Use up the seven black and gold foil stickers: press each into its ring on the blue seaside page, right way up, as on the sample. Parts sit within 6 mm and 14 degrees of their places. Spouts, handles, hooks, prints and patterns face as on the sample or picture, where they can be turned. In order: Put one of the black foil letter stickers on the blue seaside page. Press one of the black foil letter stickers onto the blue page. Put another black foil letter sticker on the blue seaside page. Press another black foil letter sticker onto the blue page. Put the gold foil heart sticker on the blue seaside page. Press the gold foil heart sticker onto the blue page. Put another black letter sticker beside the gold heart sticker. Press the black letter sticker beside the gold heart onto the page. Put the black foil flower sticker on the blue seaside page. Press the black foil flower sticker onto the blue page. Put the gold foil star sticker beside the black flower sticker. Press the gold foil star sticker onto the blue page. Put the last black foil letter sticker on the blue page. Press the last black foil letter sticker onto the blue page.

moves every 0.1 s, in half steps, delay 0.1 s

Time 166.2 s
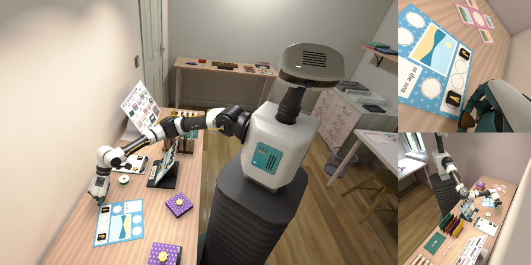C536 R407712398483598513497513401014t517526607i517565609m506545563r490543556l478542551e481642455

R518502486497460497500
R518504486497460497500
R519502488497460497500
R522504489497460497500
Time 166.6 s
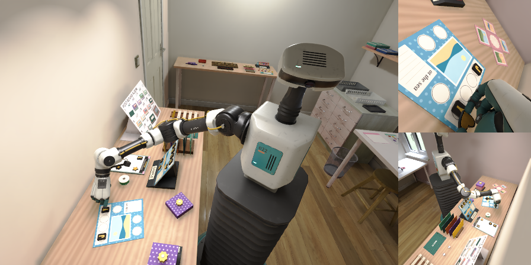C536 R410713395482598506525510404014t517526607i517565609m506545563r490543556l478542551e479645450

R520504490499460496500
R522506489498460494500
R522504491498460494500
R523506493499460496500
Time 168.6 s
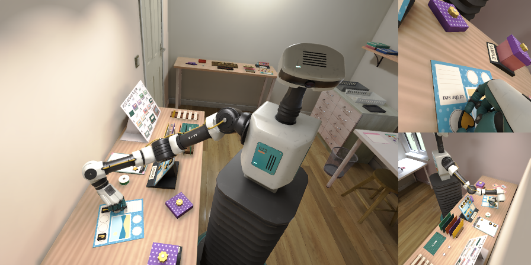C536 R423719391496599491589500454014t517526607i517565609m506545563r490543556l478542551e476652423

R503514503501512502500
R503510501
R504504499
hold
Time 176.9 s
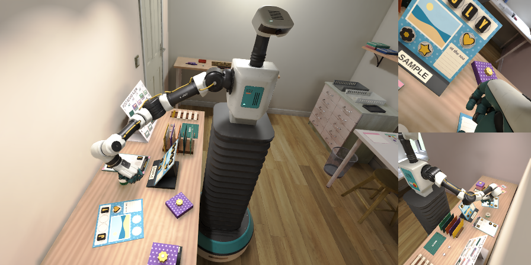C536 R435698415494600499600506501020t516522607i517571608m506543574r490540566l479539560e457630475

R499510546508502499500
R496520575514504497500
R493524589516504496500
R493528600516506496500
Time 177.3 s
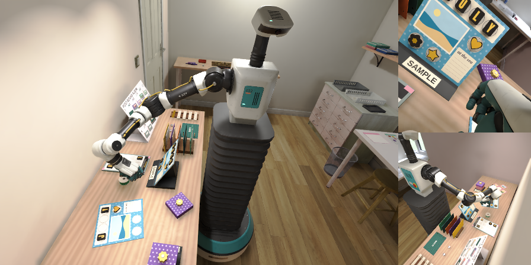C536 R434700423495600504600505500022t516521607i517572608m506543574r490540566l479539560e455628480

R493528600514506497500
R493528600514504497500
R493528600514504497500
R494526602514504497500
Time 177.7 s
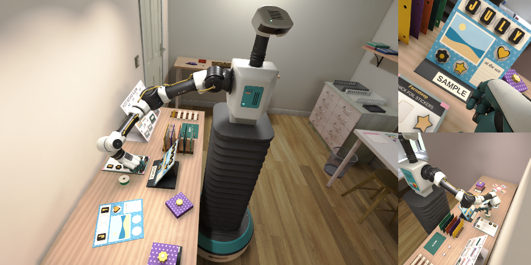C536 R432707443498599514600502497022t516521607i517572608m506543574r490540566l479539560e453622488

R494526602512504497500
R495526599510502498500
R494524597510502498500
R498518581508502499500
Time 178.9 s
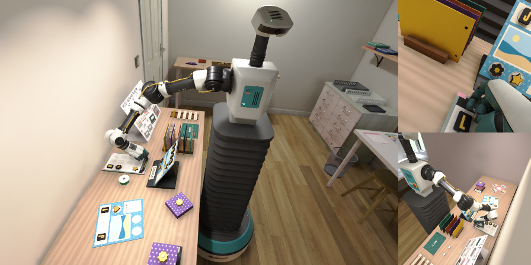C536 R430717477502597526600500493022t516521607i517572608m506543574r490540566l479539560e453619497

R509510496501502502500
R506510498
R504508499
R504506499
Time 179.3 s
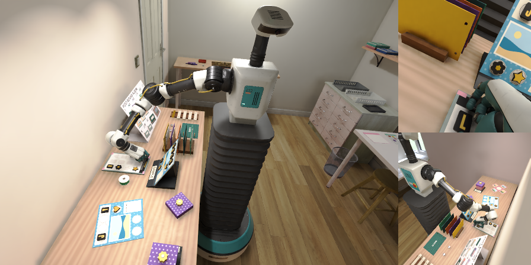C536 R431719476502597526600500493022t516521607i517572608m506543574r490540566l479539560e454622497

R504502499
hold
Ri500501500
hold
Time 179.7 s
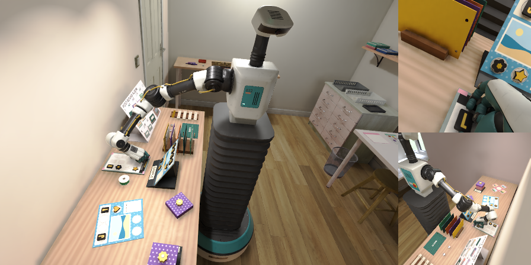C536 R431721476502597526600500493022t517521607i517573608m506543574r490540566l479539560e455624497

hold
Rt500505500i500495500
R503498501
hold
R504498500
Rt501503500i500500499
Rt500499500i500499500
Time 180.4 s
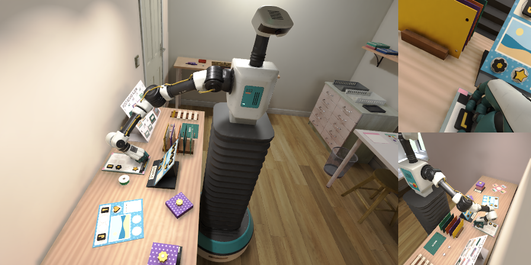C536 R430721476501597526600501493018t517524607i517569608m506543574r490540566l479539560e455624497

Rt500502499i501495499m500500499r500500499l500500499
Rt500507498i501491497m500500497r500500497l500500497
Rt501510497i502489496l501500497
Rm500500497r500500497
R503494501t501511497i502488496m500500497r500500497l501501497
R504488500m500500497
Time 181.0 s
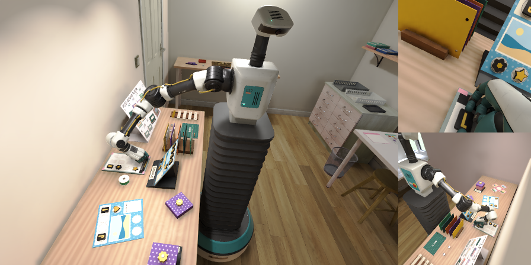C536 R431721476501597526600501493016t517524606i517567607m506543571r490540563l479539557e455624497

R504478500i502488495m500500497r500500497
R502468499t500507497i501492496m500500497r500500497l500500498
R502468499t500505498i501495498m500500497l500500498
R504480499m500500497r500501497l500500498
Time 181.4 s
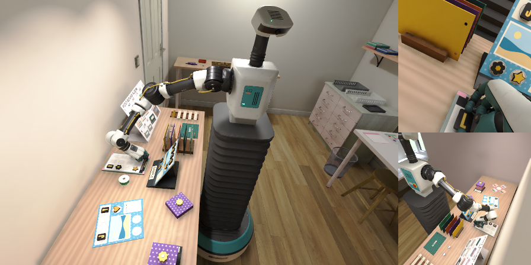C536 R431718477501597526600500493016t517524607i517567608m506543567r490540560l479540554e453619497

Rt500504498m500500497l500501498
Rm500501498
hold
R503494497m500501499r499501499l500501499
R499488477501508502500
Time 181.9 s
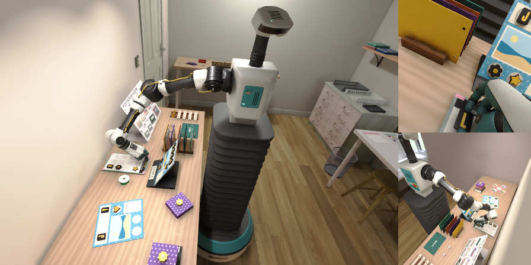C536 R431716476502597526600500493016t517525607i518567608m506544564r491541557l479541551e452616497

R493482451500518504500
R487476425501528508500
R484472412502536510500
R486470406502540510500
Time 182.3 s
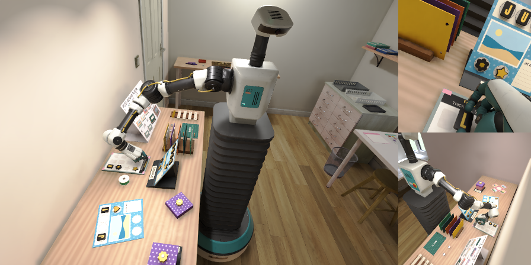C536 R429714468502597526598503482016t517525607i518567608m506545563r490542556l478542551e452617495

R488470412503540507500
R493474419502540506500
R495476422502540506500
R496478426502542506500
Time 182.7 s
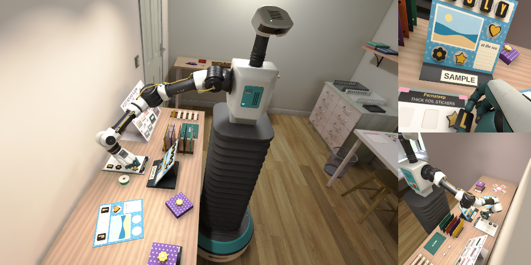C536 R426709451504596527589509456016t517525607i518567608m506545563r490542556l478542551e452620489

R499480429501542504500
R501482433501542504500
R502484435501540502500
R501486437501540502500
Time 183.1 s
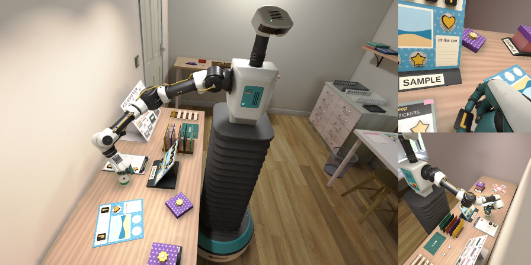C536 R425706436510596527573512433016t517525607i518567608m506545563r490542556l478542551e452621486

R502490441501542502500
R503492443501542502500
R504494445501542502500
R504496447500540500500
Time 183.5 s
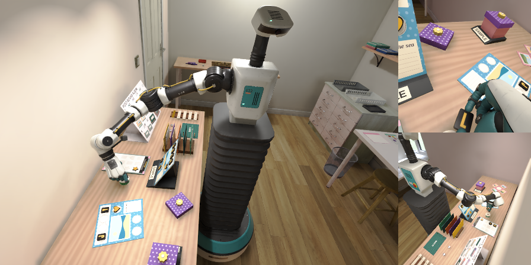C536 R425704424516596525551513415016t517525607i518567608m506545563r490542556l478542551e453623483

R504498451498540501500
R503500454498542501500
R503502454499542503500
R502504456500542500500
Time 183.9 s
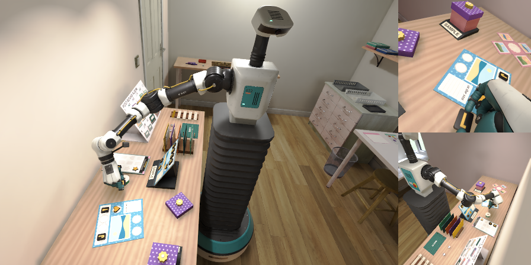C536 R425704413522596519525513404016t517525607i518567608m506545563r490542556l478542551e454625483

R502506456498540501500t500505497i501494497r500501500
R501508459498542501500
R500508461498542501500
R498510464498540501500t499504498
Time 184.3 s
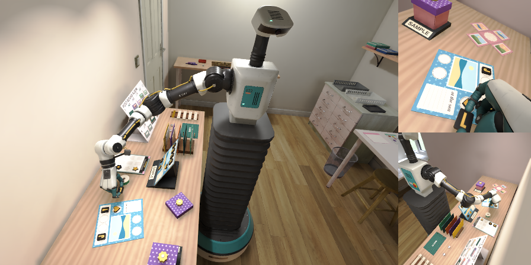C536 R425706404527596511496513401016t517525607i518567608m506545563r490542556l478542551e456629483

R498510464496540501500
R497512467496540501500
R494512470497540503500
R494512470499538503500
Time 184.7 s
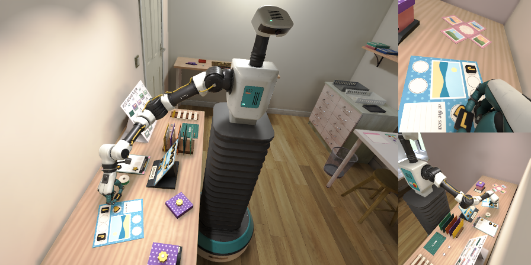C536 R424709397528596502469511406016t517525607i518568608m506545563r490543556l478542551e459634482

R494512470498538501500
R493512471496540501500
R491514473497540503500
R490514474497540503500t500504498
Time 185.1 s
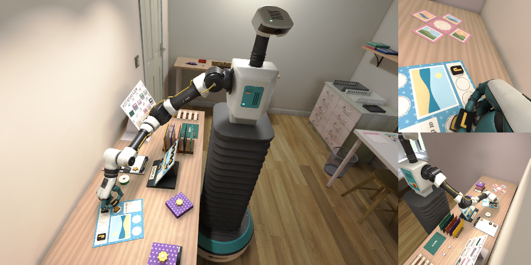C536 R422712390527596493445509417016t517525607i518568608m506545563r490543556l478542551e464641479

R488512477497540503500
R488512477498540505500
R487510477498540505500t500505498i501492497
R487510479498542505500t500504498i501493497
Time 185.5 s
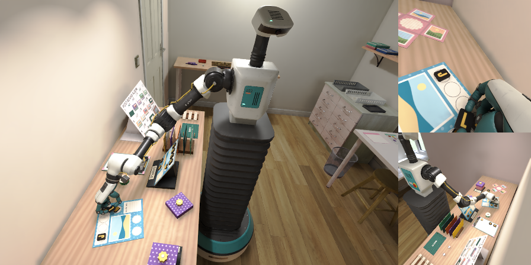C536 R419715385522596484424507435016t517525607i518568608m506545563r490543556l478542551e471648474

R485508480496542506500
R484508483496542506500
R484506483498540505500
R488502487500534504500i501494498
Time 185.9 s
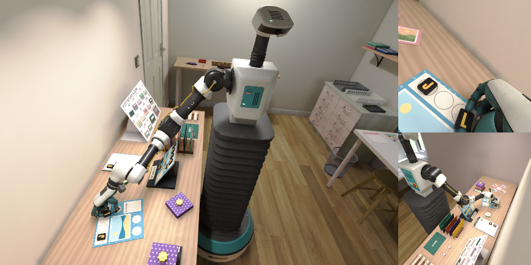C536 R415718380513596477409503459016t517525607i517568608m506545563r490543556l478542551e477652466

R492498490500524504500
R495496498500514504500
R500498500
hold
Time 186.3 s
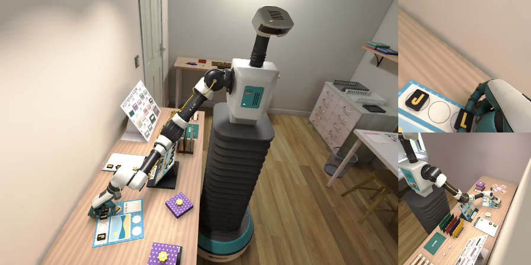C536 R412719378506597475403500476016t517525607i518568608m506545563r490543556l478542551e481653460

hold
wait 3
R499496503
hold
hold
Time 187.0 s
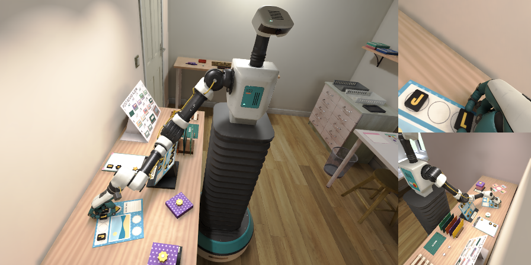C536 R412719378506597475403500477016t517525607i518568608m506545563r490543556l478542551e481653459

hold
R504504499
R504512499500502500500
R504516499
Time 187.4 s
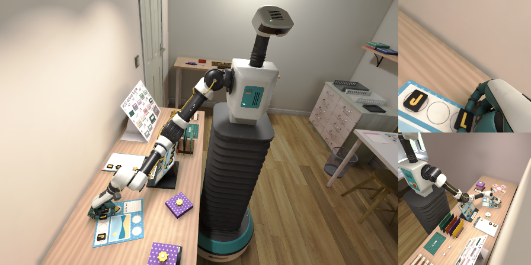C536 R412720378506597475403500477016t517525607i518568608m506545563r490543556l478542551e481653459

R503512501
hold
hold
Rt500503499i500495498
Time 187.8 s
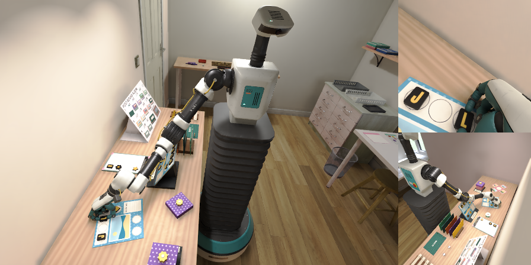C536 R412722378506597475403500478016t517525606i518568608m506545563r490543556l478542551e483653456

Rt500501500i500498500
Rt500499500i500501500
Rt500496500i500503500
Rt500495500i500505500
R503496501t499496500
Rt499497500
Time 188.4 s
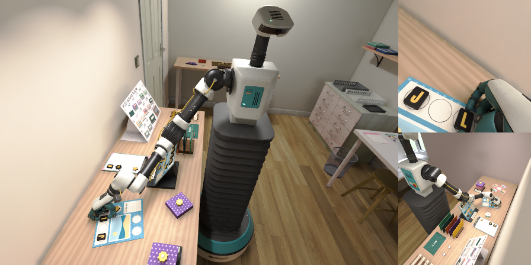C536 R412722378506597475403500478021t517522606i517571608m506545563r490543556l478542551e483653456

hold
Ri500502500
R503488501i499502500
R505478502499500498500
R522478506501498491500t500501500m500499503r500499502l500499501
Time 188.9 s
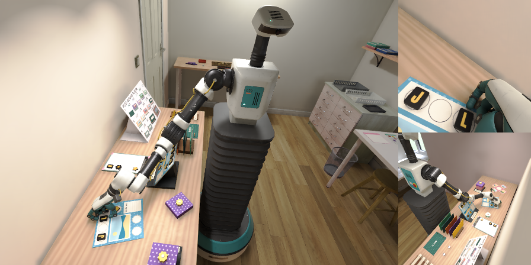C536 R412721378506597475403500478025t516520606i517574608m506545563r490543556l478542551e482653457

R538484508504496483500i500499500m500500506r500497503l500498505
R535494507503496486500m500500506r500498506l500499504
R519502503m500500506r500499504l501498504
R507512501m500500505r500500503l501499504
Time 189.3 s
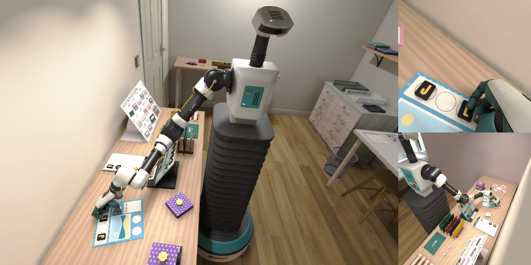C536 R418719379514596477403508476023t516520606i517573608m506544569r490540560l478540555e481653462

R504512500m500499504r500500502l501499504
Rm500500503r500500502
R503508503502500499500r500500502
Rr500500502
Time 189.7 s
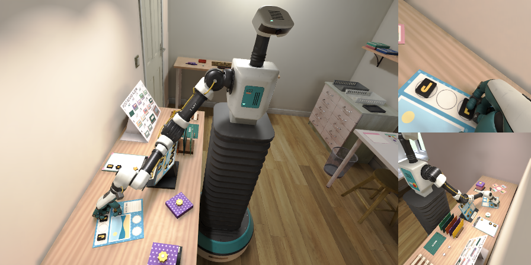C536 R418720379514596476403508476022t516521606i517572606m506544574r490540563l479539559e481654461

Ri499502502r500500502
hold
R505500502
R505486502i499503503
R498474512501506497500
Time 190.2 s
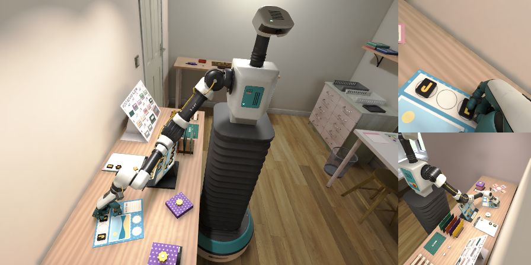C536 R418720379514596477403508476023t516521606i517573607m506544574r490540566l479539559e482654461

R485464528501514497500
R477460550501524497500i500499499
R469458568504532499500
R466462576504538499500l500500501
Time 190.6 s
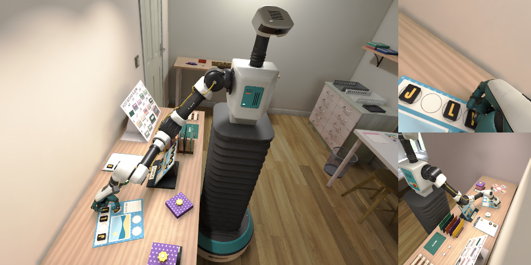C536 R415714386512596476401509487023t516521606i516574609m506544574r490540566l479539559e478652467

R468466575504540499500
R472476574504540499500
R475482572504542499500
R480488568504542499500
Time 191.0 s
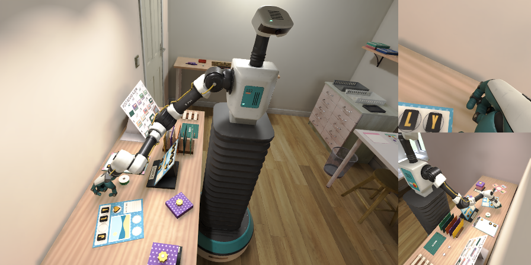C536 R408709401507597476402510515023t516521606i516573608m506544574r490540566l479539560e470648479

R483490565502542499500
R487494564502540499500
R489496563502540499500
R492498561504542500500
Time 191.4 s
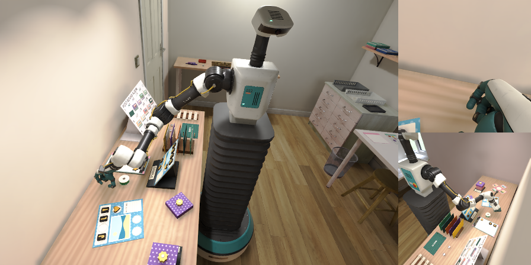C536 R404708414500597476410511542023t516521606i516573608m506544574r490540566l479539560e466643485

R495500558504542500500
R499500556504542500500
R498500555504540500500
R500500554504540500500
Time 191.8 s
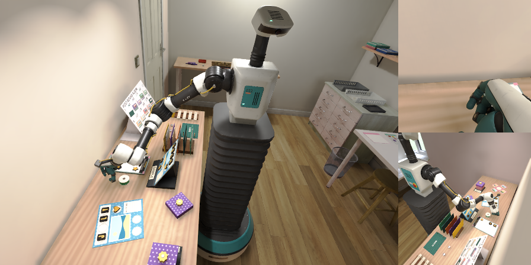C536 R403708426493597479426509567023t516521606i516573608m506544574r490540566l479539560e464640488

R502502553504542500500
R503500551503542501500
R504500548504542500500
R506502547504540500500
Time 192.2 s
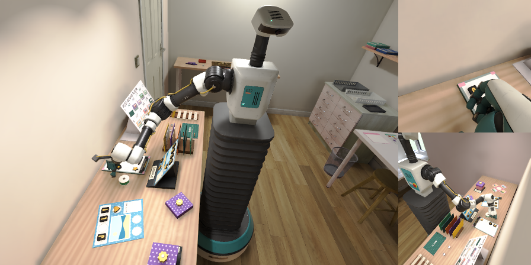C536 R402709436487598484448508585023t516521606i516573608m506544574r490540566l479539560e463639490

R508506546504540500500
R507508545504540500500
R507510545506542500500
R509514544506542500500
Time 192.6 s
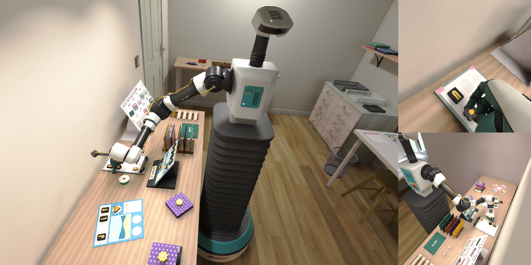C536 R403711446484598491474505596023t516521606i516573608m506544574r490540566l479539560e463638490

R510518541506542500500
R510520537506536500500
R509516527504528499500
R507510517502518499500
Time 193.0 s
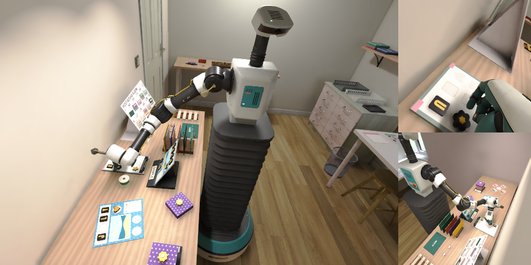C536 R405716454483598499500501600023t516521606i516573608m506544574r490540566l479539560e464641486

hold
R503498503
R503496501
hold
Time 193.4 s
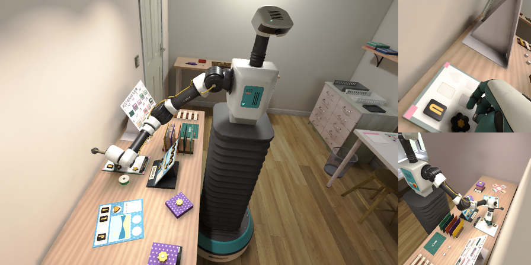C536 R405717456483599501506500600023t516521606i516573608m506544574r490540566l479539560e465642485

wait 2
R502496499500502500500
hold
R504496499
hold
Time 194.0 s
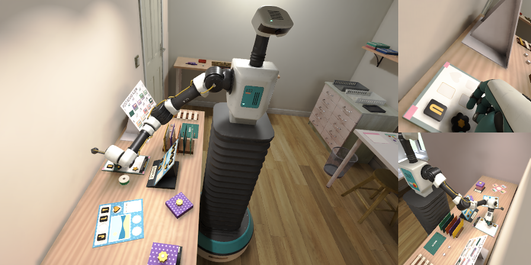C536 R405717456483599501507500600023t516521606i516573608m506544574r490540566l479539560e465642484

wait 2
R500506500501498502500
R500518500
R503520501
R504510499
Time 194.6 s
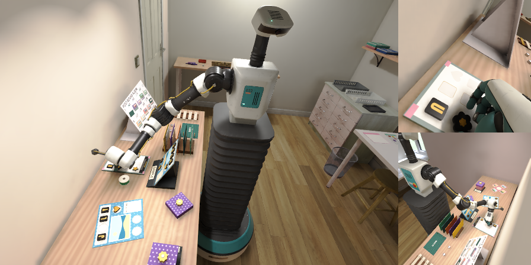C536 R405719456483598501506500600023t516521606i516573608m506544574r490540566l479539560e467644483

hold
hold
R503498501
hold
hold
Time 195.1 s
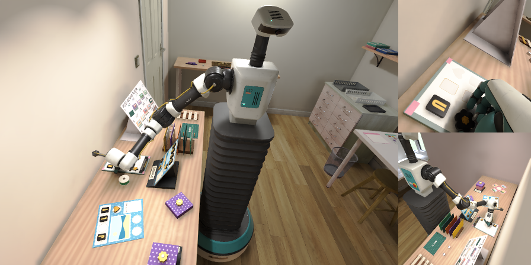C536 R405721456482598501506500600023t516521606i516573608m506544574r490540566l479539560e468645481

Rt501505500i501495500
hold
hold
Ri500495500
R503496501t500502500i499500500
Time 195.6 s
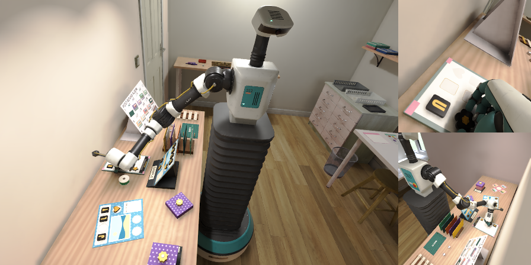C536 R405721456482598501506500600017t517524606i517568608m506544574r490540566l479539560e468645481

Rt500499500i500499500
Rt500503499i501495498m500500498r500500498l500501498
Rt500507497i501491496m500500497r500500497l501500497
R502492499t501509497i502490496m500500497
R504488500t501511497i502489496m500500497r500500497l501501497
R504478500m500500497r500500497l501500497
